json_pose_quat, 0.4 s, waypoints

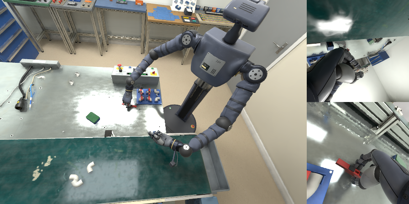R 505 -368 14, 0 0 -100, 83 55 0, 25, tips 15 27 125, 24 66 125, 7 67 125, -10 40 66, -22 39 60. L 648 -6 266, 22 -91 35, -1 36 93, 0, tips 15 -36 125, 16 -58 126, 7 -44 74, -10 -40 66, -21 -40 59. Base. Camera 899 121 1011, -48 -30 -83, -67 73 13
{"right": {"position": [0.505, -0.368, 0.014], "rotation": [0.002, -0.472, -0.882, 0.001], "gripper": 0.025, "thumb": [0.015, 0.027, 0.125], "index": [0.024, 0.066, 0.125], "middle": [0.007, 0.067, 0.125], "ring": [-0.010, 0.040, 0.066], "little": [-0.022, 0.039, 0.060]}, "left": {"position": [0.648, -0.006, 0.266], "rotation": [0.818, 0.564, 0.090, 0.066], "gripper": 0.000, "thumb": [0.015, -0.036, 0.125], "index": [0.016, -0.058, 0.126], "middle": [0.007, -0.044, 0.074], "ring": [-0.010, -0.040, 0.066], "little": [-0.021, -0.040, 0.059]}, "base": [0.000, 0.000, 0.000]}

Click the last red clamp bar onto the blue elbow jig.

{"right": {"position": [0.505, -0.368, 0.013], "gripper": 0.000, "thumb": [0.015, 0.034, 0.125], "index": [0.024, 0.057, 0.126], "middle": [0.007, 0.059, 0.125], "ring": [-0.010, 0.040, 0.065], "little": [-0.021, 0.039, 0.060]}}
